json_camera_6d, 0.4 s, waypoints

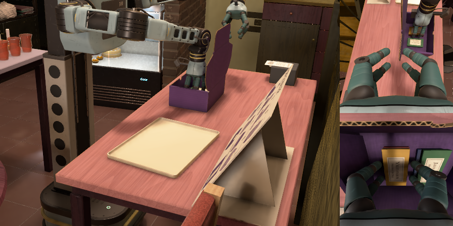R 98 -73 1595, -3 92 38, 37 -34 86, 59, tips 19 -38 131, 19 37 131, -19 38 131, -19 -37 131. L 262 -322 1679, -13 95 -30, -96 -5 26, 25, tips 19 21 131, 19 -21 131, -19 -21 131, -19 21 131. Base. Camera 1366, 3 -92 -39
{"right": {"position": [0.098, -0.073, 1.595], "rotation": [-0.928, -0.171, 0.332, 0.371, -0.342, 0.863], "gripper": 0.059, "thumb": [0.019, -0.038, 0.131], "index": [0.019, 0.037, 0.131], "middle": [-0.019, 0.038, 0.131], "ring": [-0.019, -0.037, 0.131]}, "left": {"position": [0.262, -0.322, 1.679], "rotation": [-0.231, -0.320, -0.919, -0.964, -0.050, 0.260], "gripper": 0.025, "thumb": [0.019, 0.021, 0.131], "index": [0.019, -0.021, 0.131], "middle": [-0.019, -0.021, 0.131], "ring": [-0.019, 0.021, 0.131]}, "base": [0.000, 0.000, 0.000]}

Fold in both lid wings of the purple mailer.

{"right": {"position": [0.083, -0.149, 1.536], "rotation": [-0.886, -0.228, 0.404, 0.462, -0.358, 0.812], "gripper": 0.059, "thumb": [0.019, -0.038, 0.131], "index": [0.019, 0.038, 0.131], "middle": [-0.019, 0.038, 0.131], "ring": [-0.019, -0.037, 0.131]}, "left": {"position": [0.262, -0.322, 1.679], "rotation": [-0.231, -0.318, -0.919, -0.964, -0.050, 0.260], "gripper": 0.026, "thumb": [0.019, 0.021, 0.131], "index": [0.019, -0.021, 0.131], "middle": [-0.019, -0.021, 0.131], "ring": [-0.019, 0.021, 0.131]}, "base": [0.000, 0.000, 0.000]}
